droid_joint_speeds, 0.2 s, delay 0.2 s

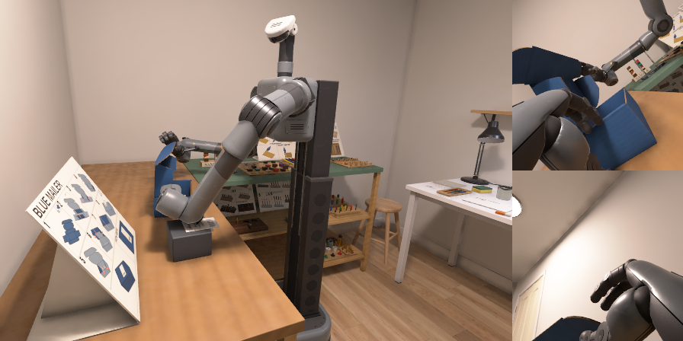R joints 0 20 15 90 140 -77 -55, 496 -203 231, 9 100 0, 51 -4 86, 38, tips 17 19 123, 26 74 124, 6 74 124, -15 73 121. L joints 62 60 -115 77 24 61 32, 504 145 61, 2 -62 -78, -1 78 -62, 64, tips 17 -6 124, 27 -88 124, 6 -87 124, -16 -87 121. Torso joints 748. Base. Camera 520 1146 452, -29 -92 -25, -95 29 4

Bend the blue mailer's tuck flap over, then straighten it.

[-0.01, -0.09, -0.18, 0.14, -0.08, 0.19, -0.06, 0.74, 0.000, -0.007, 0.000, -0.001, 0.002, 0.000, 0.000, -0.004, -0.001, 0.000, 0.000, 0.000, 0.01, 0.01, 0.00, 0.02, 0.00, 0.00, 0.01, 0.49, 0.000, 0.000, 0.000, 0.000, 0.000, 0.000, 0.000, 0.000, 0.000, 0.000, 0.000, 0.000, -0.004, 0.000, 0.000, 0.00]
